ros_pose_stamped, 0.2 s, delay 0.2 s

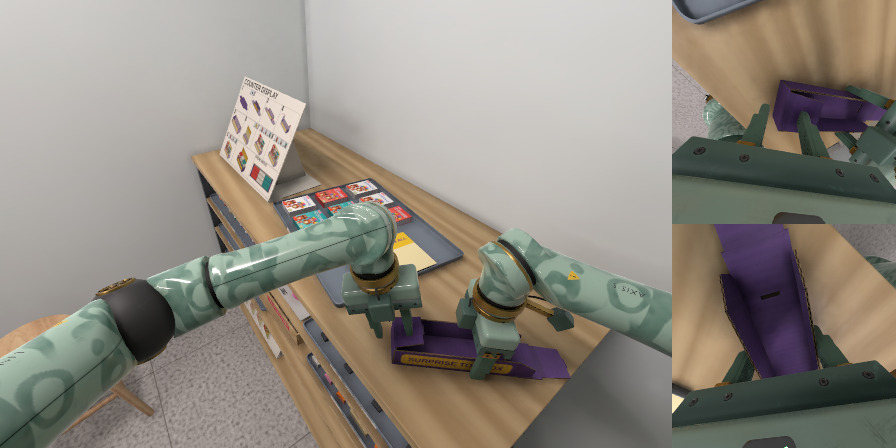R 496 -186 14, 1 0 -100, -100 3 -1, 68. L 493 -46 58, 1 -29 -96, 2 -96 29, 39. Base. Head 7 36. Camera 163 11 513, 80 10 -60, 12 -99 0
right_pose: {position: {x: 0.4956, y: -0.1864, z: 0.0140}, orientation: {x: -0.696, y: 0.718, z: -0.001, w: 0.002}}
right_gripper: {position: 0.0682}
left_pose: {position: {x: 0.4931, y: -0.0457, z: 0.0581}, orientation: {x: 0.989, y: 0.010, z: 0.002, w: 0.145}}
left_gripper: {position: 0.0388}
base: {forward: 0.0000, left: 0.0000, turn_left: 0.000}
head: {pan: 0.121, tilt: 0.637}

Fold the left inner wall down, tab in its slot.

right_pose: {position: {x: 0.4961, y: -0.1865, z: 0.0134}, orientation: {x: -0.695, y: 0.719, z: -0.001, w: 0.002}}
right_gripper: {position: 0.0712}
left_pose: {position: {x: 0.4932, y: -0.0556, z: 0.0363}, orientation: {x: 0.998, y: 0.010, z: -0.001, w: 0.056}}
left_gripper: {position: 0.0358}
base: {forward: -0.0001, left: -0.0001, turn_left: 0.000}
